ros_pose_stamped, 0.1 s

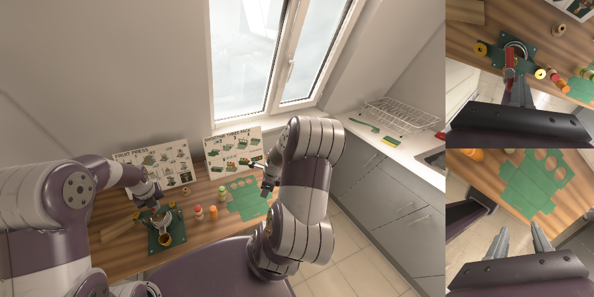R 287 -337 247, -1 0 -100, 74 -67 -1, 46. L 372 141 262, 1 0 -100, 21 -98 1, 0. Base. Camera 19 -30 881, 67 -24 -71, -34 -94 0
right_pose: {position: {x: 0.2866, y: -0.3369, z: 0.2466}, orientation: {x: -0.914, y: -0.406, z: 0.006, w: 0.005}}
right_gripper: {position: 0.0462}
left_pose: {position: {x: 0.3723, y: 0.1414, z: 0.2624}, orientation: {x: 0.994, y: 0.106, z: 0.004, w: 0.003}}
left_gripper: {position: 0.0000}
base: {forward: 0.0000, left: 0.0000, turn_left: 0.000}

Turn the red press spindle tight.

right_pose: {position: {x: 0.2866, y: -0.3364, z: 0.2468}, orientation: {x: -0.914, y: -0.406, z: 0.006, w: 0.004}}
left_pose: {position: {x: 0.3589, y: 0.1721, z: 0.2619}, orientation: {x: 0.994, y: 0.106, z: 0.001, w: 0.004}}
base: {forward: -0.0001, left: 0.0000, turn_left: 0.000}
